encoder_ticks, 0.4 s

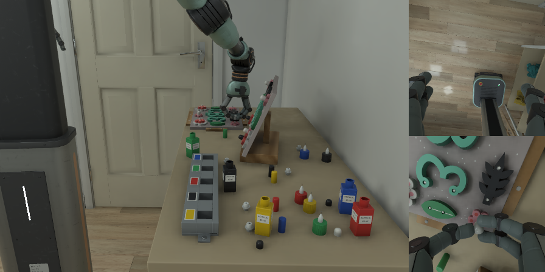R joints 4 40 53 50 -69 48, 356 -563 35, -2 10 -99, 26 -96 -10, 2, tips 0 -11 128, 12 8 130, -12 8 131. L joints 35 -7 80 -6 -115 91, 579 187 287, 0 0 -100, 0 -100 0, 126, tips 0 75 145, 12 -74 147, -12 -74 147. Torso joints 930. Base. Camera -923 -377 420, 94 -5 -33, -6 -100 0
2088,2508,2649,2619,1262,2591,2,0,-11,128,12,8,130,-12,8,131,2447,1968,2955,1976,741,3088,126,0,75,145,12,-74,147,-12,-74,147,930,0,0,2048

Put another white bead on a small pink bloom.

2045,2505,2714,2577,1288,2649,0,0,-8,126,12,5,129,-12,5,129,2446,1969,2957,1976,740,3087,126,0,75,145,12,-74,147,-12,-74,147,930,0,0,2048
